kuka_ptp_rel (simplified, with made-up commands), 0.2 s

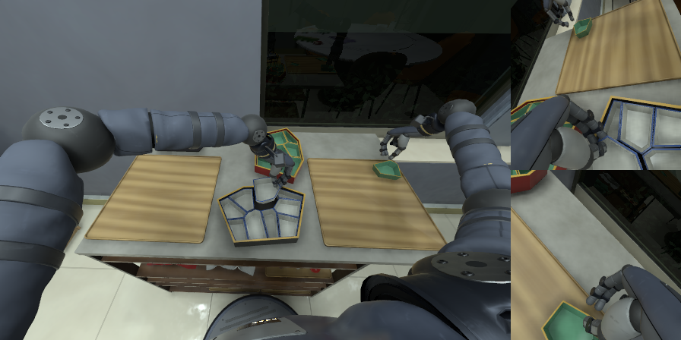R joints 31 64 -4 54 72 -80 -29, 481 -654 875, -21 12 -97, 98 1 -21, 14, tips 15 33 124, 24 62 126, 6 61 125, -10 40 66, -21 39 59. L joints 97 -5 -110 77 111 -44 -2, 450 -187 897, -15 14 -98, -19 97 16, 0, tips 15 -39 124, 24 -53 125, 6 -53 125, -10 -42 56, -22 -42 51. Torso joints 662. Base. Head -16 49. Camera 125 -21 1370, 63 -18 -75, -27 -96 0

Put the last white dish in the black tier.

R: PTP_REL {A1 -0.25, A2 -0.12, A3 0.03, A4 0.17, A5 -0.03, A6 0.21, A7 0.13}
R: GRIP(14.2)
L: PTP_REL {A1 -3.09, A2 -1.09, A3 1.78, A4 -2.60, A5 -3.17, A6 -3.57, A7 -0.85}
SET_torso({t1 -1.0})
